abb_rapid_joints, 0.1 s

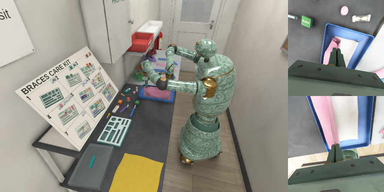R joints 121 8 -100 110 -104 89 -107, 400 36 106, -1 5 -100, 0 -100 -5, 2. L joints 105 9 -85 68 129 -119 100, 598 40 106, -2 4 -100, 2 -100 -4, 2. Torso joints 194. Base. Camera 337 1198 887, 19 -78 -60, -97 -24 0
T_ROB_R: MoveAbsJ [120.7,8.2,-99.9,109.9,-104.3,89.3,-107.3], vmax, fine, tool0;
T_ROB_R: g_MoveTo 2.3;
T_ROB_L: MoveAbsJ [105.3,9.0,-85.4,67.5,128.7,-119.3,99.9], vmax, fine, tool0;
T_ROB_L: g_MoveTo 2.5;
Set_torso [194.4];
Set_base [0.0,0.0,0.0];

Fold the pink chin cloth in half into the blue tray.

T_ROB_R: MoveAbsJ [119.0,12.2,-100.5,113.8,-106.1,86.6,-105.9], vmax, fine, tool0;
T_ROB_R: g_MoveTo 0.0;
T_ROB_L: MoveAbsJ [104.7,5.6,-86.4,64.5,127.7,-119.2,100.2], vmax, fine, tool0;
Set_base [0.0,-0.2,0.0];
